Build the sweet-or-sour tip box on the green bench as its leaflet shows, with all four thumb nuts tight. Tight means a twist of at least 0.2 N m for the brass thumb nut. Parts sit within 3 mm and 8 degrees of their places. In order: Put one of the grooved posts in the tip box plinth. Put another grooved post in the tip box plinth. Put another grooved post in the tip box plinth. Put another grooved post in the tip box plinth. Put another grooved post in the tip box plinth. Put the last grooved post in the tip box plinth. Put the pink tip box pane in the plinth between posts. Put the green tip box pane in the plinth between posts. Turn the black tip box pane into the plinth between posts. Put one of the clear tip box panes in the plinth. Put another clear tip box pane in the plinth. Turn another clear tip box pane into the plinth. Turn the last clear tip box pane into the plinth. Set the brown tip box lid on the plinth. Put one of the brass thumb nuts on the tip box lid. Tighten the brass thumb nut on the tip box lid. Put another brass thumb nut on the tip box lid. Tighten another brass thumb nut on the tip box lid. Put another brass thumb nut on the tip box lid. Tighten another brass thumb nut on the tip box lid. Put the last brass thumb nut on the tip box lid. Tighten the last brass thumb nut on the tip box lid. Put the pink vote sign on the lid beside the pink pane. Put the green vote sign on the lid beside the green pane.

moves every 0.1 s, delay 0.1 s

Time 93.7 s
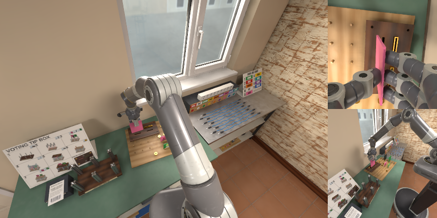C544 R446687405495599511462488592000t500488675i530509677m500509677r470509677e500562334

R456489462500497500500
R455488461500497500500
R456487461500498500500
R456487461500498500500
R457487461500498500500
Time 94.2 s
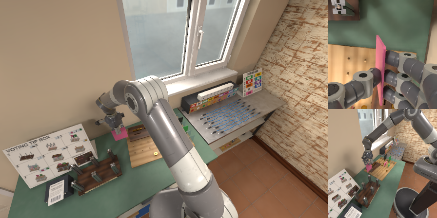C544 R420680383495599511458488590000t500488675i530509677m500509677r470509677e488558323

R457486460500498501500
R457486460500498501500
R458487461500498500500
R457488460500498500500
R457488460500498500500
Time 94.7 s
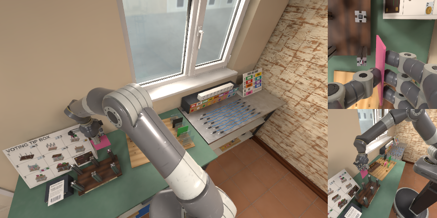C544 R396673361494599511455487588000t500488675i530509677m500509677r470509677e478558312

R459488462
R462489464
R468491470
R475495477
R484500486
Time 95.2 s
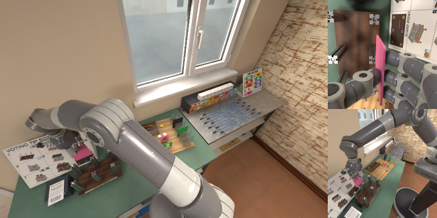C544 R375667342494599511454488588000t500488675i530509677m500509677r470509677e467563302

R492506493
R497511497
R499514499i500488495m500489496r500489496
R500510500
hold
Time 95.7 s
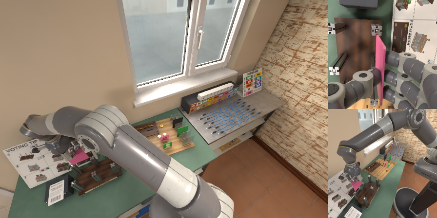C544 R371672339494599511454488588000t500488675i530509677m500509677r470509677e463567301

R501499500500500501500
hold
hold
R501502500
R502504500
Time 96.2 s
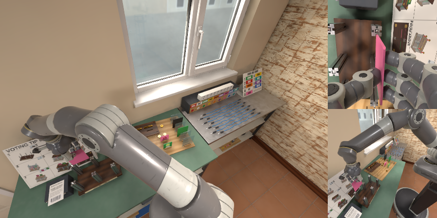C544 R372673339493599511454487588000t500488675i530509677m500509678r470509678e463567301

R502506501
R501506500501500500500
R500506500
R500504500
R500502500
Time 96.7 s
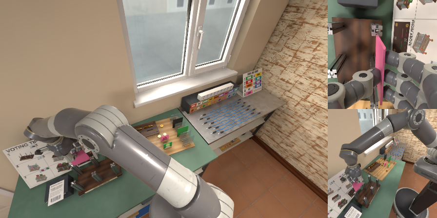C544 R372676339493599512454487588000t500488675i530509677m500509678r470509678e462567301

hold
hold
hold
R501510500
R501523500
R500535501
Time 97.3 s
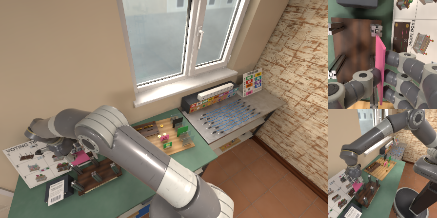C544 R372678339493599512454487588000t500488675i530509677m500509678r470509678e462568301

R500541500e491520509
R500542500
R500539500
R500530499
R500520500
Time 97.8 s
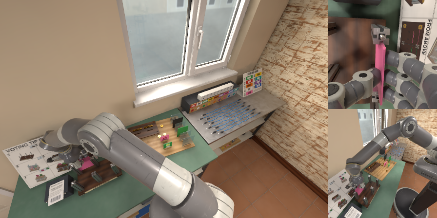C544 R372699339494599511454487588000t500488675i530509677m500509678r470509678e457579305

R501509500
hold
R501501500
hold
Rt500516493i500491496m500492496r500492496
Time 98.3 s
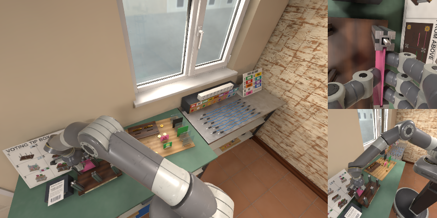C544 R372704339493599512454486588000t500487675i530509677m500509678r470509678e455582305

Rt500505498i500497499m500497499r500497499
Rt500499500i500501500m500501500r500501500
Rt500498500i500502500m500502500r500502500
Rt500497500i500503500m500503500r500503500
Rt500496500i500504500m500504500r500504500
Rt500494500i500507500m500506500r500507500
Rt500496500
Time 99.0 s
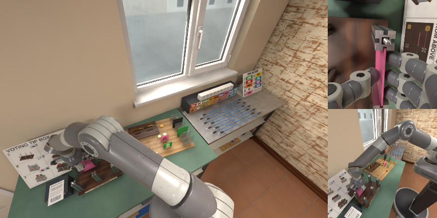C544 R372705339493599512454487588006t500483675i530513678m500513678r470513678e455582305

Rm500504500r500504500
hold
R500498500
R500489500
R500479500
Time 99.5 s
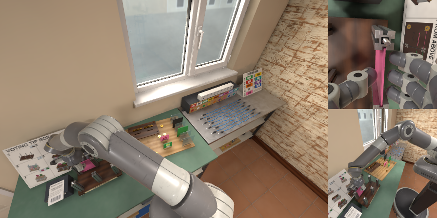C544 R372704339493599512454487588014t500480675i530518678m500518678r470518678e455582305

R501476500
R502480500
R508488503
R516493508
R527496513
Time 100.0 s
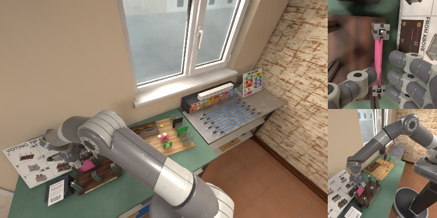C544 R375694340493599512454486588014t500480675i530518678m500518678r470518678e459575304

R535496517
R543496521499501500500
R549496523
R552496525500501499500
R553496525500502499500
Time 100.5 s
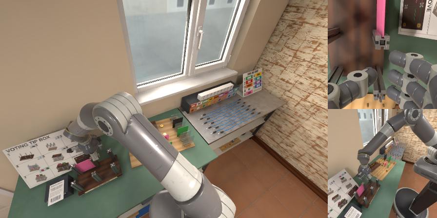C544 R397692351493599511455486588014t500480675i530518678m500518678r470518678e471564310

R552497525
R552498525499501500500
R552498525499502499500
R553498525
R552498524500502499500
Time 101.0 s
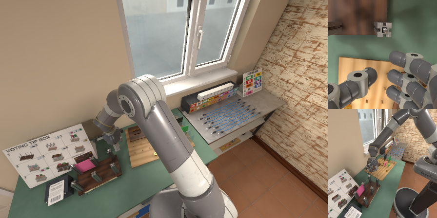C544 R426691364494599511458487590014t500480675i530518678m500518678r470518678e487554315

R552498525
R553498525500502500500
R553499524499502499500
R553499524499502499500
R552500523
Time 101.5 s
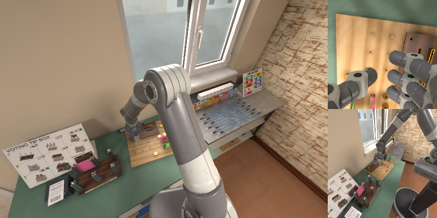C544 R459690379495599511461488591014t500480675i530518678m500518678r470518678e506548322

R553500523500502500500
R554500523500502499500
R553501523500502499500
R553502522
R554503522500502500500e532503511
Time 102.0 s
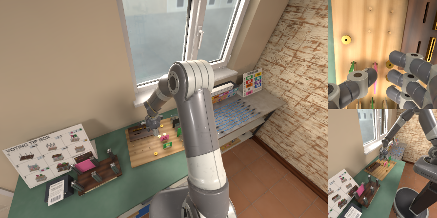C544 R486690390495599511463488592014t500480675i530518678m500518678r470518678e518547325

R554503522500502500500
R554504521
R553504520500501499500
R554505520500502499500
R553505520
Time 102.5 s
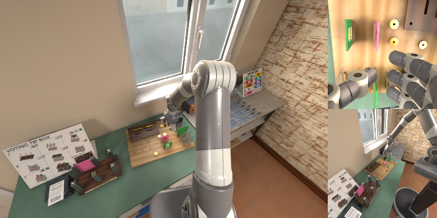C544 R516692402496599511466489593014t500480675i530518678m500518678r470518678e535550331

R548505518500501500500
R541505515
R531505511
R522505508
R512508504
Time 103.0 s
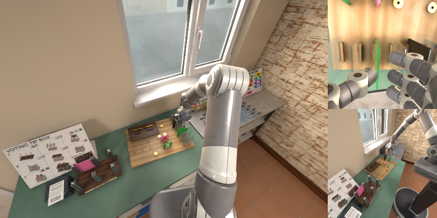C544 R539696411496599510467489594014t500480675i530518678m500518678r470518678e550556335

R504510502
R501507500
R500502500
hold
hold
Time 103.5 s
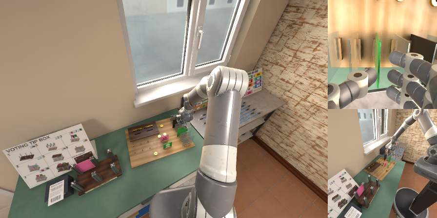C544 R541699411496599511467489594014t500480675i530518678m500518678r470518678e550558337

R500510500
R500521499
R500524499
R500519500
R500510499
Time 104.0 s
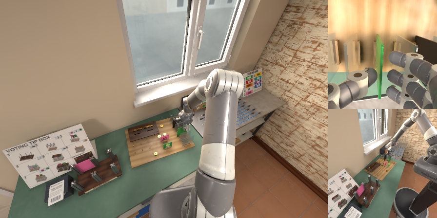C544 R541707411496599510467489594014t500480675i530518678m500518678r470518678e550562340

hold
R500500500
hold
Rt500503500i500497500m500497500r500496500
Ri500496500m500496500
Rm500496500r500496500
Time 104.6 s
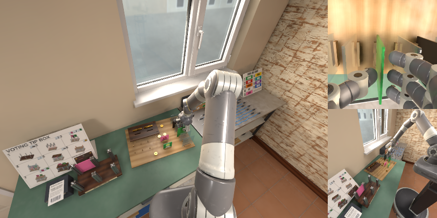C544 R541709411496599511467489594012t500481675i530517678m500517678r470517678e550563341

Rt500503500i500496500m500496500r500495500
Rt500503500i500496500m500496500r500495500
Rt500503501i500496500m500496500r500495500
Rt500503501i500496500m500496500r500495500
Rt500504500i500496500m500496500
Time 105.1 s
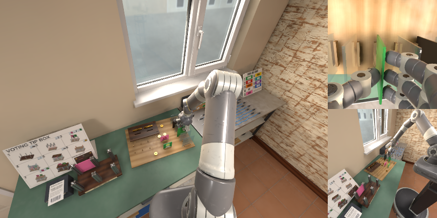C544 R541709411496599511467489594003t500485676i530511678m500511678r470510678e550563341

Rt500501500i500501500m500501500r500499500
Rt500509496i500496498m500496498r500496498
Rt500517491i500492496m500492496r500491495
Rt500523488i500488495m500488495r500488494
R500499500t500521489
R500493500t500521489i500488495r500488495
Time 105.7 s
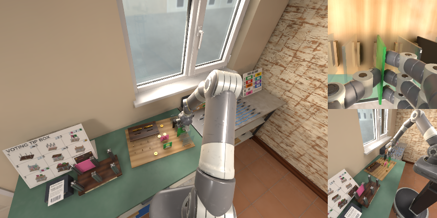C544 R541709411496599511467489594000t500487675i530510677m500509677r470508678e550563341

R500486500
R500482500
R500483500
R500490500
R500497500
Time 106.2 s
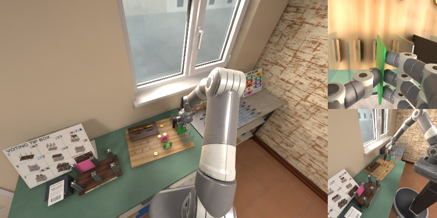C544 R541701411496599511467489594000t500487675i530509677m500509677r470508678e550559338

hold
hold
R496490497
R490480494
R479475489
R469476484
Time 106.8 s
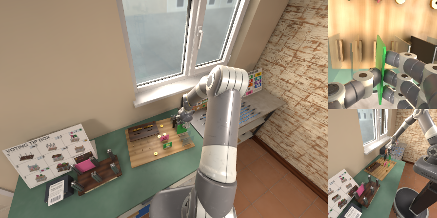C544 R539697410496599511467489594000t500487675i530509677m500509677r470508678e549556335

R460477480499499500500
R455479476
R452481475500498500500
R451483474
R451486474499498500500
